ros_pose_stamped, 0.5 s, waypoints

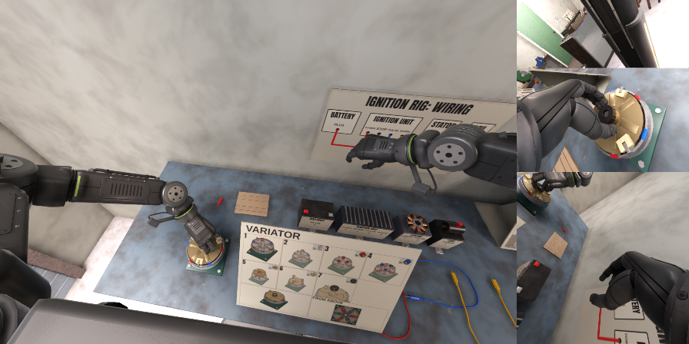R 512 -208 332, 38 0 -92, 32 94 13, 16, tips 13 19 104, 13 59 106, 5 36 62, -9 34 55, -18 33 50. L 327 205 101, 1 1 -100, 57 82 1, 37, tips 13 -14 104, 20 -64 105, 5 -64 106, -8 -34 53, -18 -33 49. Base. Camera 129 9 740, 62 7 -78, 12 -99 0
right_pose: {position: {x: 0.5118, y: -0.2082, z: 0.3317}, orientation: {x: 0.170, y: 0.966, z: 0.035, w: 0.192}}
right_gripper: {position: 0.0163}
right_thumb: {thumb_x: 0.0131, thumb_y: 0.0190, thumb_z: 0.1043}
right_index: {index_x: 0.0128, index_y: 0.0595, index_z: 0.1057}
right_middle: {middle_x: 0.0054, middle_y: 0.0362, middle_z: 0.0623}
right_ring: {ring_x: -0.0087, ring_y: 0.0339, ring_z: 0.0552}
right_little: {little_x: -0.0182, little_y: 0.0326, little_z: 0.0501}
left_pose: {position: {x: 0.3267, y: 0.2049, z: 0.1013}, orientation: {x: 0.298, y: 0.955, z: 0.006, w: 0.001}}
left_gripper: {position: 0.0371}
left_thumb: {thumb_x: 0.0128, thumb_y: -0.0143, thumb_z: 0.1045}
left_index: {index_x: 0.0202, index_y: -0.0642, index_z: 0.1054}
left_middle: {middle_x: 0.0054, middle_y: -0.0639, middle_z: 0.1056}
left_ring: {ring_x: -0.0083, ring_y: -0.0339, ring_z: 0.0534}
left_little: {little_x: -0.0177, little_y: -0.0326, little_z: 0.0495}
base: {forward: 0.0000, left: 0.0000, turn_left: 0.000}

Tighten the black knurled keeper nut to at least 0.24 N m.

right_pose: {position: {x: 0.5120, y: -0.2086, z: 0.3317}, orientation: {x: 0.171, y: 0.966, z: 0.034, w: 0.191}}
right_gripper: {position: 0.0166}
right_thumb: {thumb_x: 0.0132, thumb_y: 0.0189, thumb_z: 0.1043}
right_index: {index_x: 0.0128, index_y: 0.0589, index_z: 0.1057}
right_little: {little_x: -0.0178, little_y: 0.0330, little_z: 0.0498}
left_pose: {position: {x: 0.3266, y: 0.2057, z: 0.1017}, orientation: {x: -0.101, y: 0.995, z: 0.003, w: 0.003}}
left_gripper: {position: 0.0368}
left_thumb: {thumb_x: 0.0120, thumb_y: -0.0146, thumb_z: 0.1045}
left_index: {index_x: 0.0194, index_y: -0.0637, index_z: 0.1054}
left_middle: {middle_x: 0.0054, middle_y: -0.0640, middle_z: 0.1056}
left_ring: {ring_x: -0.0083, ring_y: -0.0339, ring_z: 0.0556}
left_little: {little_x: -0.0174, little_y: -0.0333, little_z: 0.0491}
base: {forward: -0.0001, left: -0.0001, turn_left: 0.000}
